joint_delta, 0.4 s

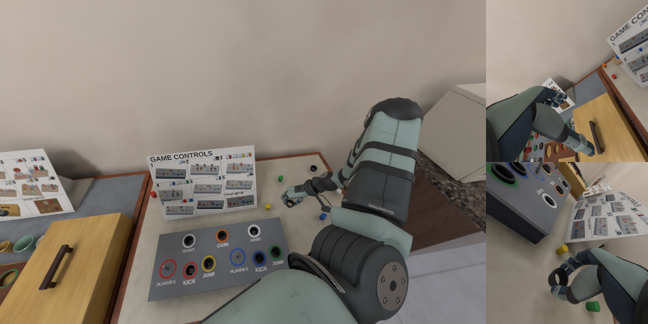R joints 131 51 -39 115 -40 -12 -106, 304 -386 861, 0 0 -100, 65 76 0, 28, tips 12 19 104, 20 60 105, 5 59 105, -8 34 49. L joints 161 67 55 118 81 -9 -41, 437 330 1196, 1 1 -100, -100 -1 -1, 81, tips 13 10 103, 18 -89 104, 3 -89 105, -11 -90 102. Torso joints 788. Base. Head -30 49. Camera 120 -40 1518, 57 -32 -76, -49 -87 0

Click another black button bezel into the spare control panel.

R517384553613532500428485t501520495i499490498m500490497r500502498 L500502500502500501500500 T501
